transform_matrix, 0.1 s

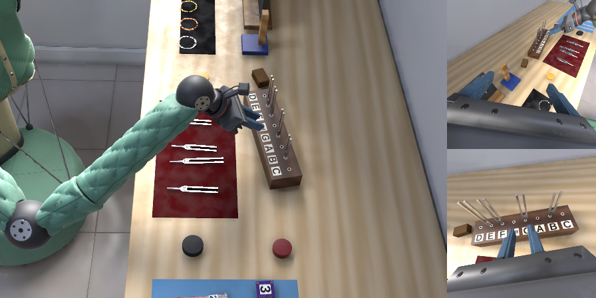R 806 340 108, 45 62 -64, 82 -58 2, 25. L 434 615 239, 81 -17 -57, -34 -92 -20, 110. Camera 1307 -468 1234, -36 49 -80, 76 65 5
right matrix: 0.356 0.817 0.453 0.806 0.535 -0.576 0.618 0.340 0.766 0.022 -0.642 0.108; gripper: 0.025
left matrix: 0.487 -0.337 0.806 0.434 -0.354 -0.920 -0.170 0.615 0.798 -0.202 -0.567 0.239; gripper: 0.110

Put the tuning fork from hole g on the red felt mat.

right matrix: 0.390 0.791 0.471 0.815 0.511 -0.612 0.604 0.351 0.766 0.005 -0.643 0.095
left matrix: 0.486 -0.336 0.806 0.434 -0.354 -0.920 -0.170 0.615 0.799 -0.203 -0.566 0.239
